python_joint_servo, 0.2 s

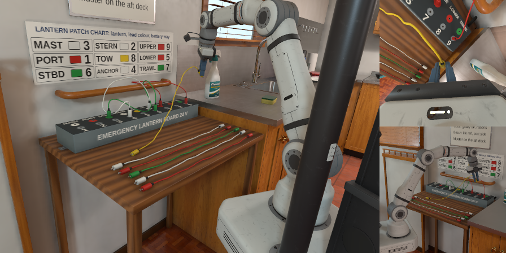R joints -5 26 69 -2 71 -72, 694 50 245, 25 -2 -97, 95 -20 25, 13. Torso joints 382. Base. Camera -376 521 392, 87 -35 -33, -35 -93 6
arm.servo_j([-0.093, 0.452, 1.204, -0.041, 1.237, -1.262])
arm.gripper.move(0.013)
torso.move(0.382)
base.move(0.000, 0.000, 0.000)

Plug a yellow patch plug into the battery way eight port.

arm.servo_j([-0.089, 0.508, 1.113, 0.088, 1.241, -1.184])
arm.gripper.move(0.006)
